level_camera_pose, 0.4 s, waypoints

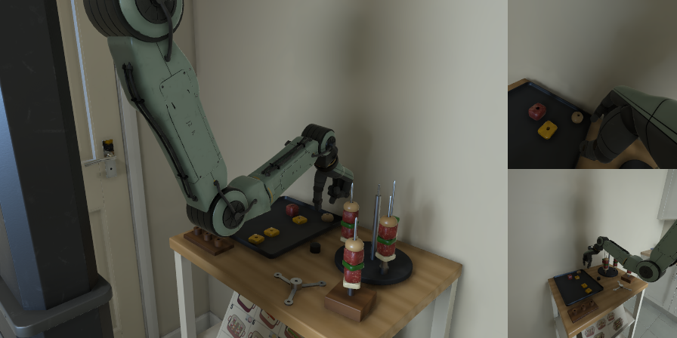R 205 485 1143, -13 98 14, 74 0 67, 27, tips 19 24 149, 19 88 150, 8 52 89, -14 48 80. Base. Camera 584, 0 32 95, 100 1 0
R551621536487598514574500567027t500500500i500500500m500500500r500500500 B500500500

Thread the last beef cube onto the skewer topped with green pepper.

R532626564479594526578500562027
